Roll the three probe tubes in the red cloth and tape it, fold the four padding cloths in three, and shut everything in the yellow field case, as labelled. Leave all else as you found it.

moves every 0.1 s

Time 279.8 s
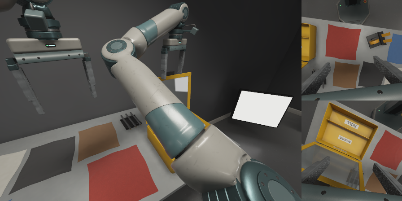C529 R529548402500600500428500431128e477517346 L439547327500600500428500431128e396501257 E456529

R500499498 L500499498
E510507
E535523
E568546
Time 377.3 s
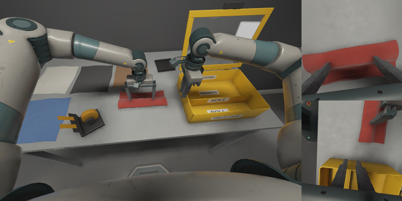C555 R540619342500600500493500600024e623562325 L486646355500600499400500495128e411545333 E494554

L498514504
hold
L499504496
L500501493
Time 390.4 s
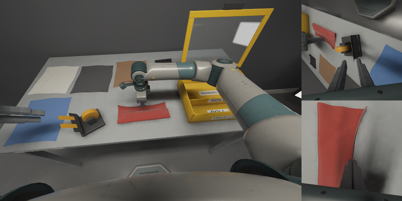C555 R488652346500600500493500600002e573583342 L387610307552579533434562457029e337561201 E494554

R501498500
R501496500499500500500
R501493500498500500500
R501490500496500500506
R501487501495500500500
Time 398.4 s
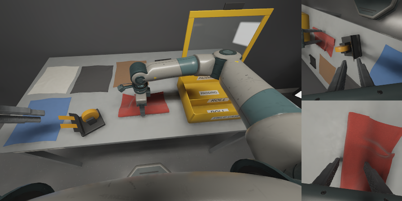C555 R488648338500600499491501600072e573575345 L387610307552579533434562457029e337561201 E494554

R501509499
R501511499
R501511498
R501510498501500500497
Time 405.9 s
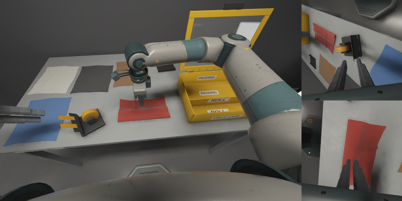C555 R489625332500600499491501600009e572562347 L387610307552579533434562457029e337561201 E494554

R501499499501500501497
hold
R501500500
R501501504500500500500
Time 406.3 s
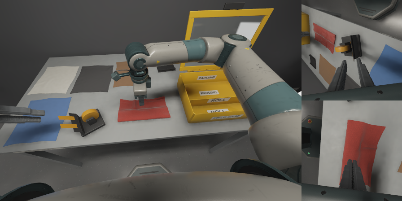C555 R488625332499600500491500600002e572562347 L387610307552579533434562457029e337561201 E494554

R501503509500500500507
R501508518
R501513526500500500509
R501519533
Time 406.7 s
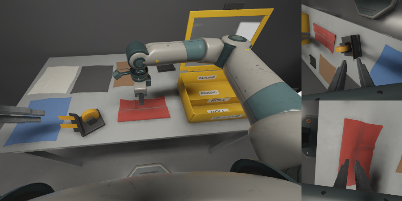C555 R488627337500600500491500600017e573563347 L387610307552579533434562457029e337561201 E494554

R500525536500500500507
R499529535
R499533532
R499537527
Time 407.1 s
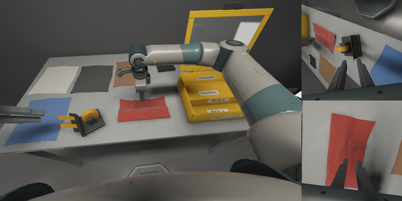C555 R488634347500600499491501600024e573567346 L387610307552579533434562457029e337561201 E494554

R499541522
R500541515
R500538508501500500500
R501529503
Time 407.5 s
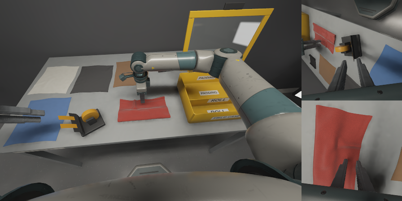C555 R488648354500600499491501600024e572574345 L387610307552579533434562457029e337561200 E494554

R501520500
R501511500
R501506499501500500496
R501502498
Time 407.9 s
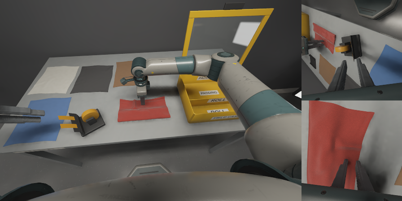C555 R488653354500600500491500600020e572577344 L387610307552579533434562457029e337561201 E494554

R501502496500500500495
hold
R501502495500500500496
R502502495
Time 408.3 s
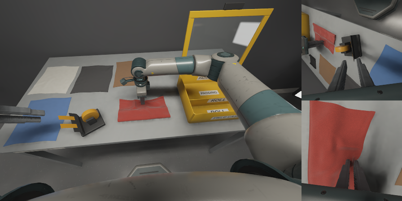C555 R487653354500600500491500600011e572577344 L387610307552579533434562457029e337561201 E494554

R502502495500500500497
R502502495
R502502495499500500497
R502502495
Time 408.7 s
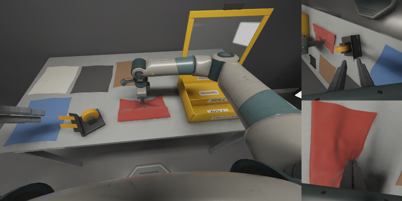C555 R488653353500600501491499600002e572577344 L387610307552579533434562457029e337561201 E494554

R502502495
hold
R502502496
hold
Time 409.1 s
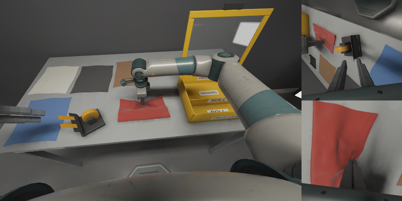C555 R488653352500600500491500600002e572577344 L387610307552579533434562457029e337561201 E494554

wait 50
R501500498
R501499498
R501496498498500500500
R501492498497500500500
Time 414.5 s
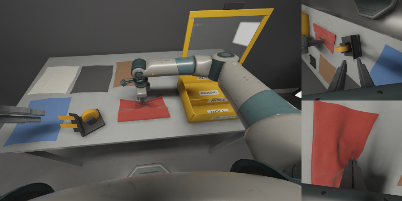C555 R488653352500600500491500600002e572577344 L387610307552579533434562457029e337561201 E494554

R501488499496500500500
R501485499496500500500
R501485500495500500500
R501485501494500500500
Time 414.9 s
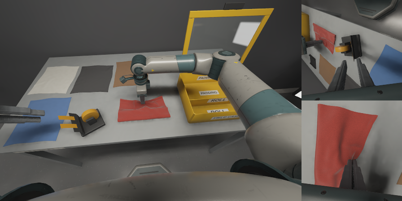C555 R488650351500600496491504600002e572576344 L387610307552579533434562457029e337561201 E494554

R501485504494500499500
R501486505493500499500
R500486507493500499500
R500487507493500499500
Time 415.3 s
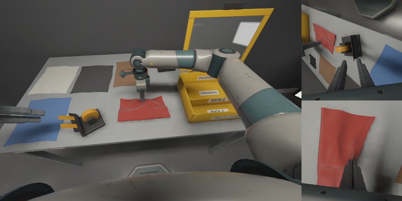C555 R488645353501599489491511599002e571573345 L387610307552579533434562457029e337561201 E494554

R500488508493500500500
R500490508494500500500
R500491509494500500500
R500491509494500499500
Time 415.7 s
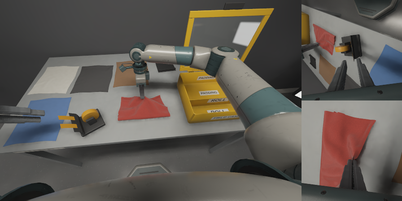C555 R487642356501598481491519598002e569572346 L387610307552579533434562457029e337561200 E494554

R500492511494500499500
R500493511494500500500
R500494511495500500500
R500495510496500500500
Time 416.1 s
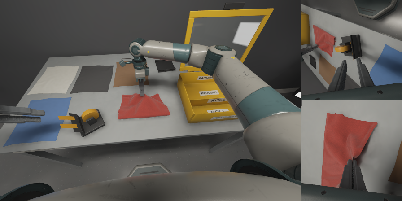C555 R487640359502597474491526596002e566571346 L387610307552579533434562457029e337561200 E494554

R500496508497500500500
R500498506
hold
R501499501
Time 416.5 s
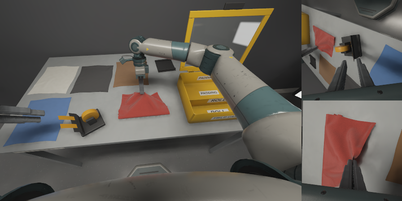C555 R487639362502596471491529595002e563571346 L387610307552579533434562457029e337561200 E494554

hold
R502499499500500500500
hold
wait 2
R501500500499500500500
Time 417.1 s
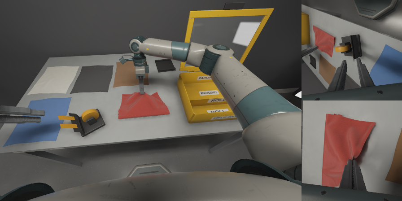C555 R487639362502596471492529595002e563571346 L387610307552579533434562457029e337561200 E494554

R501502501497500499500
R500505502495500499500
R500508502492500499500
R500511502490500499500
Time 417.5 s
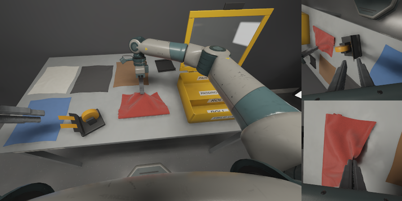C555 R487641363503594466492535594002e561572346 L387610307552579533434562457029e337561200 E494554

R501513502489500499500
R501515502489500499500
R501516501489500499500
R501516501489500499500
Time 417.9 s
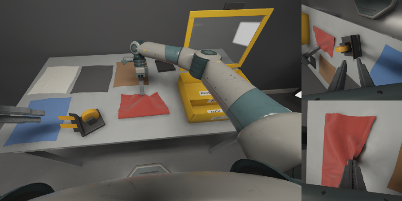C555 R487646364504589454492546588002e554575345 L387610307552579533434562457029e337561200 E494554

R501515501490500499500
R501513500492500499500
R501509499494500500512
R501503496
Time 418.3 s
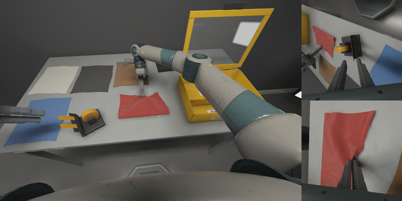C555 R487650364505584446493554584014e547579344 L387610307552579533434562457029e337561200 E494554

R502498494499500500524
R502495491
R502495490
R502495492
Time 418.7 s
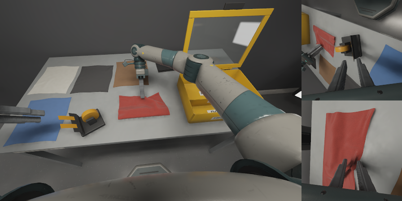C555 R487649362505584446493554584028e548579344 L387610307552579533434562457029e337561200 E494554

R501496496
R501495502
R500494508
R500489513501500500500
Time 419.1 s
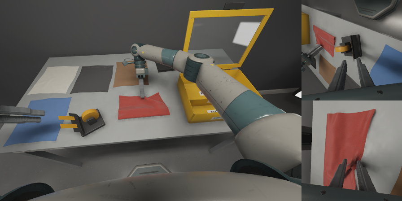C555 R487648362505584446493554584028e548578344 L387610307552579533434562457029e337561200 E494554

R501485515503500501500
R508480510509500501500
R518477504514500501497
R529476496518500502500
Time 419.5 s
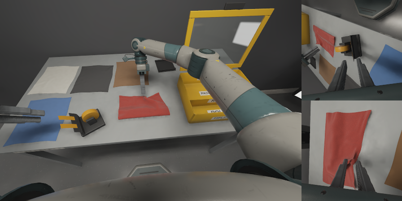C555 R490642366505589454493546589025e552574345 L387610307552579533434562457029e337561200 E494554

R537477490519500502500
R540483485519500503500
R540489482518500502500
R539495479516500502500
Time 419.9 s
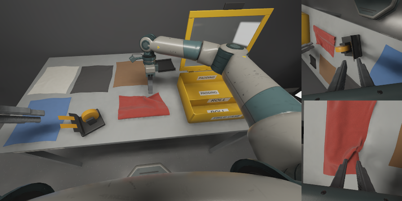C555 R499637363503596472492528596025e575569345 L387610307552579534434562457029e337561200 E494554

R538499476515500502500
R537502473514500502500
R536504470514500502500
R534506469512500501500
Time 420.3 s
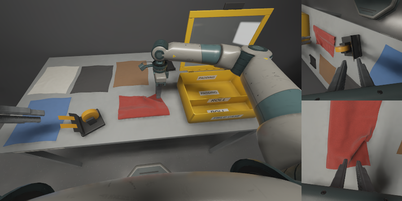C555 R512638354501600490491510599025e592569341 L387610307552579533434562457029e337561200 E494554

R531507470511500501500
R524507475508500501500
R517506481506500501500
hold
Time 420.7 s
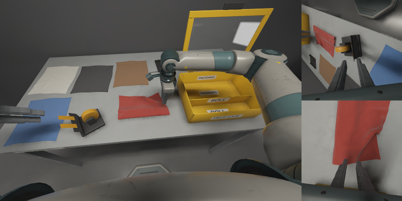C555 R519640347500600500491500600025e603570337 L387610307552579533434562457029e336561201 E494554

hold
hold
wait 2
R499499503500500500497
R496500509500500500493
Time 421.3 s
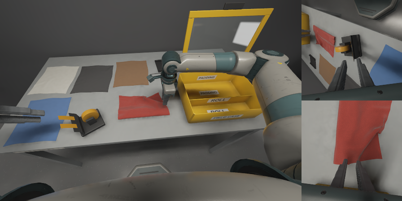C555 R520641346500600500491500600025e604570336 L387610307552579533434562457029e336561201 E494554

R490500519e486496507
R485500529500500500488
R481501535 L505498500499499501500
R481503538500500500495 L511496501497498501500
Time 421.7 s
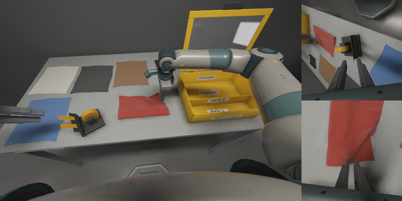C555 R516641354500600500491500600013e599569339 L387610307552579533434562457029e336561201 E494554

R483508537 L522493503494496502500
R487515535 L533490506491493503500
R491524527 L543489508488491505500
R495530518 L549489510486489506500
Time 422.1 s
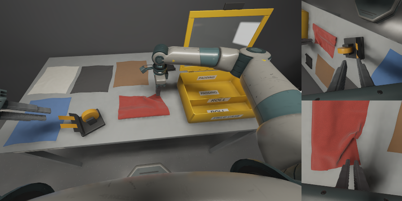C555 R511645365500600499491501600011e592571341 L395608309547583530435556448029e334557209 E494554

R498528510 L552490511485488506500
R500522504 L552492512484487506500
R502513501 L551494512483487506500
R504506500 L549495512483487506500e506466590
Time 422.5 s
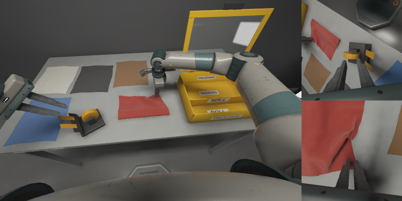C555 R510653367500600499491501600011e590575340 L410605312538590520440541431029e332549232 E494554

R509502501 L547497512483488506500
R513501501 L545498512484488506500
R517501502 L543498513485487507500
R518501502 L541499514486486507500
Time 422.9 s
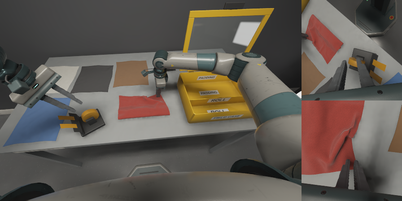C555 R513653368500600500491500600011e592575340 L424605316530595508447523418029e337538259 E494554

R519501502 L539502516489484507500
R518501502 L537506518493482507500
R515501501 L536511521495481507500e537482563
R512500501 L535515523497480508500
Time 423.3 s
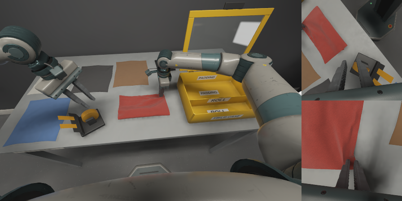C555 R517653369500600500491500600011e596574338 L435606322521598503462511408029e347531280 E494554

R508496500 L534520524497480508500
R505491499500500500503 L532524524497480508497
R503482495 L529528524497480508500
R501475489500500500504 L527531522497480507500
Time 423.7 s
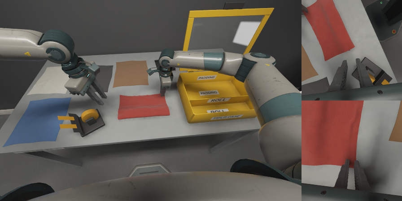C555 R519651369500600500491500600014e598573337 L445614329511599502482504402026e360529298 E494554

R501472477 L524534519498480508500
R501473465500500500503 L521536516498481507500e541511540
R501480456 L518539513498484506500
R502488452500500500503 L516542511499488505500
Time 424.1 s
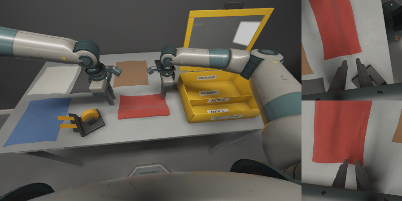C555 R519643360500600500491500600021e601570337 L452625335503600500502500400026e373532311 E494554

R502496453 L512546507
R502501456e507503496 L509546505500496502500
R502504464 L505539503
R501504473 L503529501
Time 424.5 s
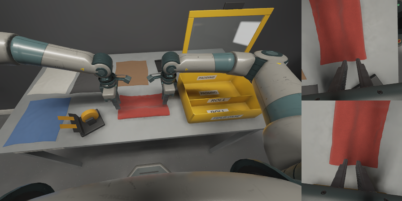C555 R519643347500600501491499600024e604571335 L455639337500600499509499400026e379540318 E494554

R501503484 L502517500
hold
hold
hold
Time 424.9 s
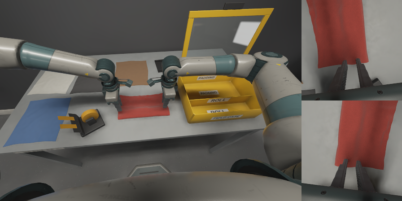C555 R520644343500600500491500600024e604571335 L456644338500600499509499400026e380543319 E494554

hold
R500499499
hold
L499499499
R499499499
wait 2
